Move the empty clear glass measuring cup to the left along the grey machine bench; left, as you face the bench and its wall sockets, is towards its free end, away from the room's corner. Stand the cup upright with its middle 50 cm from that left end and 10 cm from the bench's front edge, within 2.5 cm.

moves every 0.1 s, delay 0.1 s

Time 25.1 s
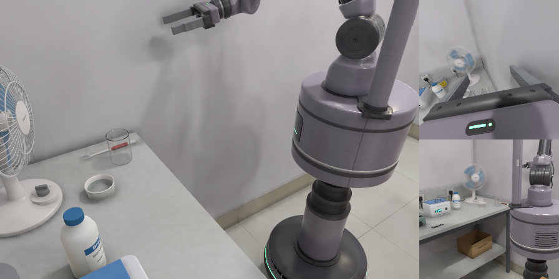C533 R469565511408522468466497594110e576489506

hold
R498505496500499498500
R494513489500498495500
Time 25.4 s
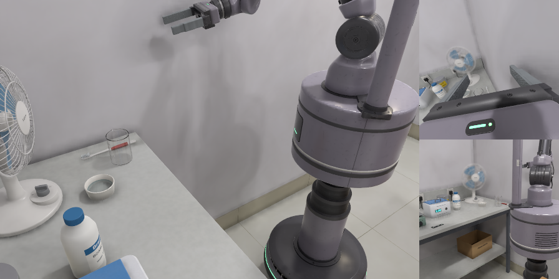C533 R469566510408523467466498594110e575490506

R489523481501497492500
R487533474501495489500
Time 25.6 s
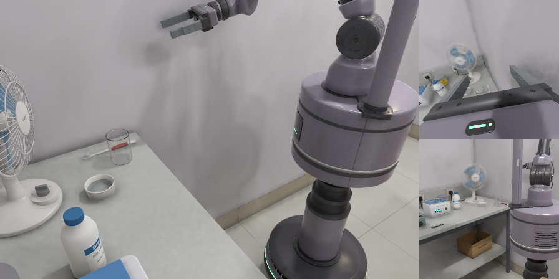C533 R467571506411528465463499593110e572491505

R486539470501495487500
R486542469502495486500
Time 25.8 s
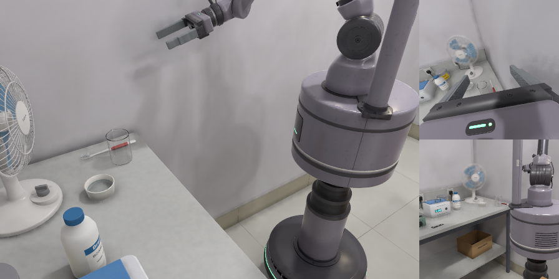C533 R464577501414534462460501592110e570492505

R487544469503496486500
R487544470504496487500
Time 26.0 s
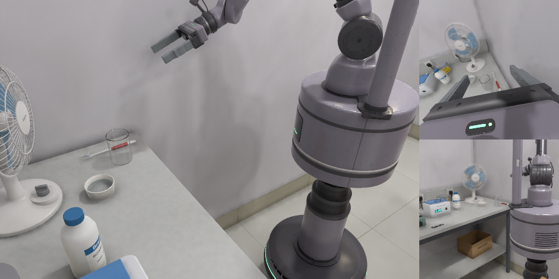C533 R460589493421546460457504590110e562496502

R487544471505497487500
R486545472505497488500
